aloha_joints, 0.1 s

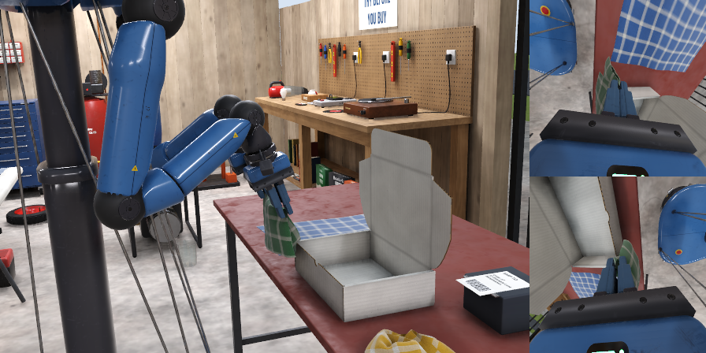R joints -19 -22 143 -6 -103 -73, 332 -156 177, 33 0 -95, -95 1 -33, 9. L joints -47 -9 132 -15 -110 -50, 333 19 178, 33 0 -94, 94 -1 33, 4. Torso joints 725. Base. Camera -21 -1294 527, 26 94 -22, 96 -27 -5
[-0.827, -0.154, 2.309, -0.259, -1.915, -0.870, 0.04, -0.328, -0.387, 2.490, -0.113, -1.789, -1.272, 0.09, 0.725, 0.000, 0.000, 0.000]

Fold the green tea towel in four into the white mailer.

[-0.825, -0.158, 2.313, -0.257, -1.913, -0.870, 0.00, -0.336, -0.386, 2.491, -0.117, -1.791, -1.266, 0.05, 0.725, -0.001, -0.045, -0.002]
